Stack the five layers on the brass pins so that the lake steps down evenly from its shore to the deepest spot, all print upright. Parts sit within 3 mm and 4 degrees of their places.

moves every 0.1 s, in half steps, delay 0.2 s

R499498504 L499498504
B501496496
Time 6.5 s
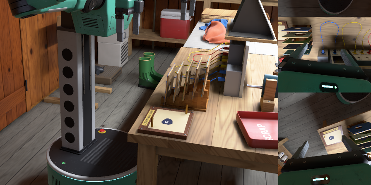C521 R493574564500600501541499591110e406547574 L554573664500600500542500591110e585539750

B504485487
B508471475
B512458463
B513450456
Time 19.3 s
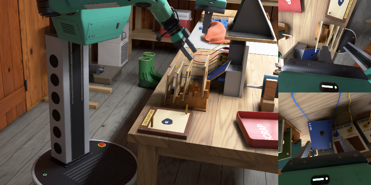C521 R571619668564576487533489594092e506540595 L564577611489599499402489517000e586536702

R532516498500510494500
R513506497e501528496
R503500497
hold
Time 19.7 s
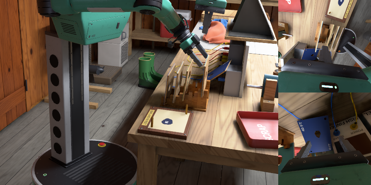C521 R580624668566573482540487591092e509547601 L564577611489599499402489517000e586536702

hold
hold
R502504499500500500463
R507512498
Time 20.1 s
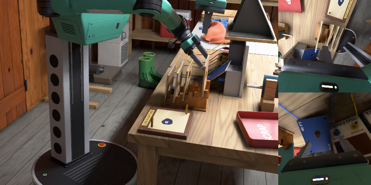C521 R580624668566573482540487591092e509547600 L564577611489599499402489517000e586536702

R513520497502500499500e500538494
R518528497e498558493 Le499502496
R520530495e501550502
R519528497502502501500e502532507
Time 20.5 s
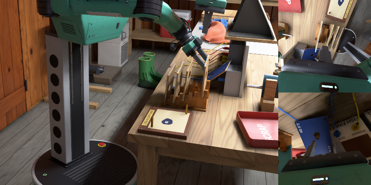C521 R583628668566573482540486591055e509555600 L564577611489599499402489517000e586536702

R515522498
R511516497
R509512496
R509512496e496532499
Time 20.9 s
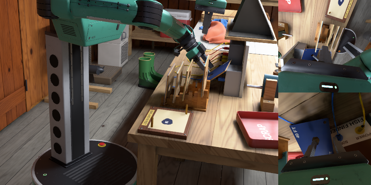C521 R588634667566573482541485590055e509560601 L564577611489599499402489517000e586536702

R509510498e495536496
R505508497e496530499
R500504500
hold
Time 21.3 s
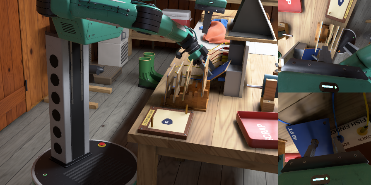C521 R590637667566573482541486590055e508566601 L564577611489599499402489517000e586536702

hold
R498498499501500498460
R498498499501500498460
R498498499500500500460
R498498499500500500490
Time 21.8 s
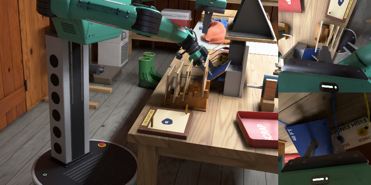C521 R590637667566573482540485590046e508566601 L564577611489599499402489517000e586535702

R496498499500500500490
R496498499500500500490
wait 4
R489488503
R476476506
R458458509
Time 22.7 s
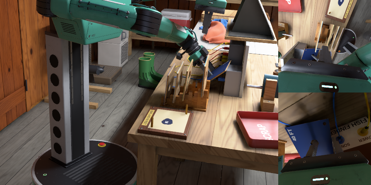C521 R590637666566573482541485590046e508566600 L564577611489599499402489517000e586535702

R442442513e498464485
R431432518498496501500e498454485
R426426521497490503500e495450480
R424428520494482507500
